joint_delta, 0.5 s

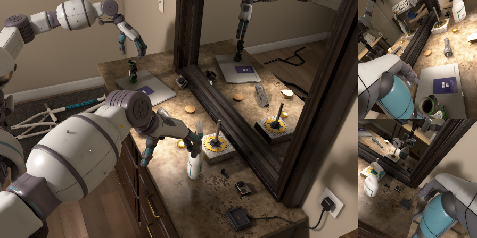R joints 29 116 20 120 102 -66 39, 578 -384 1324, 0 0 -100, 100 0 0, 119, tips 21 -14 152, 30 130 154, 6 130 155. L joints 110 76 -76 83 110 -68 -39, 733 552 1102, 2 -1 -100, -73 68 -2, 76, tips 22 -10 153, 30 -106 155, 6 -106 154. Torso joints 457. Base. Camera 314 -1003 2052, 32 68 -66, 92 -38 5

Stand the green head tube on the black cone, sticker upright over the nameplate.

L453503497504504546480485t500493500i500508500m500508500 B500500500
